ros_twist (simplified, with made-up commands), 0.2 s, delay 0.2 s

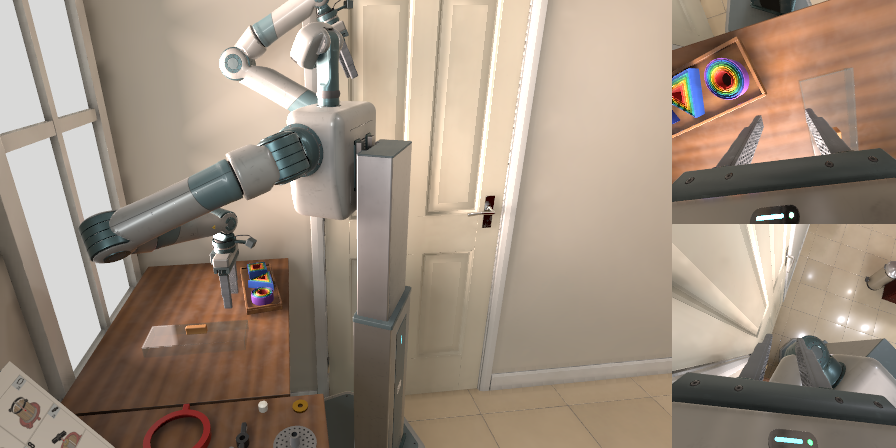R 108 -312 736, -32 -26 -91, -63 77 0, 41. L 326 182 95, 1 -1 -100, -39 92 -1, 75. Base. Camera -437 1117 807, 36 -85 -38, -92 -39 -2

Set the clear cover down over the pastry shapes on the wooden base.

right_twist: {linear: {x: 0.000, y: 0.000, z: 0.000}, angular: {x: 0.00, y: 0.00, z: 0.00}}
right_gripper: {position: 0.041}
left_twist: {linear: {x: 0.056, y: 0.207, z: -0.005}, angular: {x: 0.00, y: -0.02, z: 0.16}}
left_gripper: {position: 0.072}
cmd_vel: {linear: {x: 0.000, y: 0.000}, angular: {z: 0.00}}
